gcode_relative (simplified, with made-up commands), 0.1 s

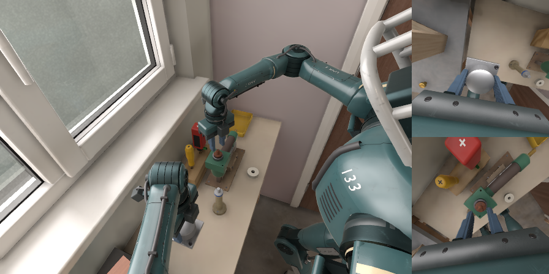R 475 -103 228, 1 0 -100, -41 -91 0, 30. L 411 197 246, -1 0 -100, 10 -99 0, 55. Base. Camera 203 372 817, 39 -59 -71, -87 -50 -7

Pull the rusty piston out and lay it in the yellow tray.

T1 G91 G1 X0.0 Y-0.2 Z-7.5
T2 G91 G1 X0.0 Y0.0 Z0.0 A0.0 B0.0 C0.0 S47.4
